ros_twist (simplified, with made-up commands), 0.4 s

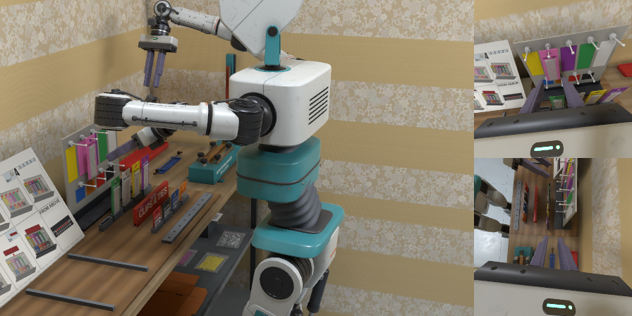R 598 -206 1166, -2 41 -91, 100 3 0, 26. L 520 126 1026, 84 11 -54, 13 -99 0, 48. Base. Camera -508 1488 1623, 39 -85 -34, -91 -42 1

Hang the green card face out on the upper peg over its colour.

right_twist: {linear: {x: 0.000, y: 0.000, z: 0.000}, angular: {x: 0.00, y: 0.00, z: 0.00}}
right_gripper: {position: 0.026}
left_twist: {linear: {x: -0.124, y: -0.020, z: -0.166}, angular: {x: 0.00, y: -0.07, z: -0.01}}
left_gripper: {position: 0.048}
cmd_vel: {linear: {x: 0.000, y: 0.000}, angular: {z: 0.000}}
